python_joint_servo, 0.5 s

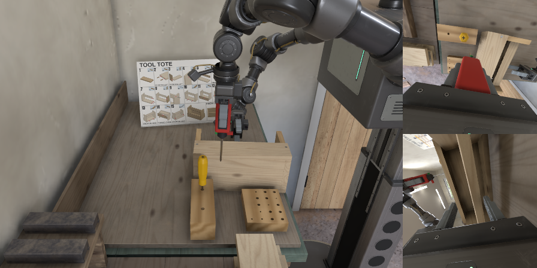R joints 44 54 -102 95 12 42 -47, 395 -170 112, 9 99 -9, -1 -9 -100, 62. L joints 116 10 -112 105 -66 20 -4, 487 76 326, 0 -1 -100, -14 -99 0, 42. Torso joints 840. Base. Camera 585 860 741, -4 -86 -51, -100 4 1
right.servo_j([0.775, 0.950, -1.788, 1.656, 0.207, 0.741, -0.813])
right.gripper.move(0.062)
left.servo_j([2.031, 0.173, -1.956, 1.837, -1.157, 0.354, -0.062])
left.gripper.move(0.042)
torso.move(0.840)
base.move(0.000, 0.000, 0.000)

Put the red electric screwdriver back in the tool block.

right.servo_j([0.773, 0.951, -1.789, 1.657, 0.208, 0.743, -0.814])
left.servo_j([1.958, 0.344, -2.081, 1.747, -1.138, 0.294, -0.239])
left.gripper.move(0.032)
